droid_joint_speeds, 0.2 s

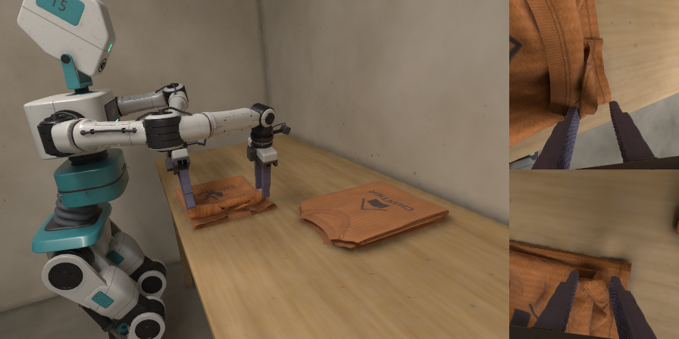R joints 90 33 -95 63 -75 81 -159, 582 -202 860, -3 23 -97, 13 -96 -23, 44. L joints 95 -4 -103 96 -97 47 -67, 346 -221 859, 6 -50 -86, 12 -86 50, 44. Torso joints 307. Base. Camera 368 -1214 1284, 18 93 -32, 97 -22 -10

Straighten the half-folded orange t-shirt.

[0.06, 0.01, -0.06, 0.02, -0.12, 0.05, 0.03, 0.66, -0.03, -0.16, 0.03, -0.21, 0.06, 0.03, -0.07, 0.66, 0.000, 0.000, 0.000, 0.00]
